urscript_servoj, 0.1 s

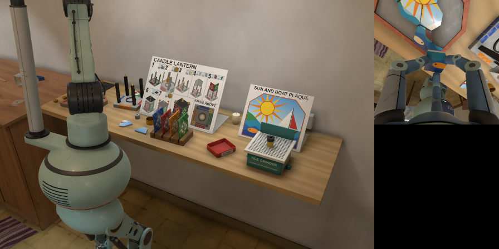R joints -42 31 101 -8 44 129, 364 339 112, 0 -1 -100, 15 -99 1, 39, tips 0 -26 146, 24 14 147, -25 14 147. Torso joints 285. Base. Camera -868 -815 848, 78 38 -51, 43 -90 -2
servoj([-0.7355, 0.5391, 1.7590, -0.1328, 0.7606, 2.2438])
rq_move(186)
set_thumb([0.000, -0.026, 0.146])
set_index([0.024, 0.014, 0.147])
set_middle([-0.025, 0.014, 0.147])
set_torso([0.285])
set_base([0.000, 0.000, 0.0000])

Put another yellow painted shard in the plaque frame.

servoj([-0.8129, 0.6544, 1.5954, -0.1246, 0.8010, 2.5809])
rq_move(212)
set_thumb([0.000, -0.019, 0.144])
set_index([0.013, 0.008, 0.143])
set_middle([-0.013, 0.008, 0.143])
